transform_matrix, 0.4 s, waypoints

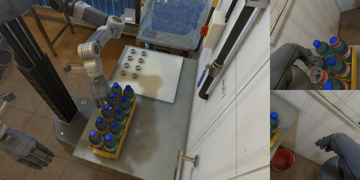R 400 -431 358, 0 0 -100, 100 0 0, 96, tips 15 -12 123, 21 106 124, 4 106 125, -13 107 122, -28 104 102. L 472 -141 285, -1 1 -100, -67 74 1, 28, tips 16 -24 124, 24 -67 125, 6 -69 125, -11 -43 56, -22 -42 51. Base. Camera 790 -457 995, -23 51 -83, 92 40 -1
right matrix: 0.000 1.000 -0.002 0.400 1.000 0.000 0.002 -0.431 0.002 -0.002 -1.000 0.358; gripper: 0.096; thumb: 0.015 -0.012 0.123; index: 0.021 0.106 0.124; middle: 0.004 0.106 0.125; ring: -0.013 0.107 0.122; little: -0.028 0.104 0.102
left matrix: -0.742 -0.671 -0.006 0.472 -0.671 0.742 0.007 -0.141 0.000 0.009 -1.000 0.285; gripper: 0.028; thumb: 0.016 -0.024 0.124; index: 0.024 -0.067 0.125; middle: 0.006 -0.069 0.125; ring: -0.011 -0.043 0.056; little: -0.022 -0.042 0.051
base: 0.000 0.000 0.000

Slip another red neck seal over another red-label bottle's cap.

right matrix: 0.000 1.000 -0.001 0.400 1.000 0.000 0.001 -0.431 0.001 -0.001 -1.000 0.358
left matrix: -0.799 -0.601 0.000 0.486 -0.601 0.799 -0.005 -0.189 0.003 -0.004 -1.000 0.270; gripper: 0.014; thumb: 0.016 -0.032 0.123; index: 0.023 -0.064 0.124; middle: 0.006 -0.065 0.124; little: -0.022 -0.041 0.052
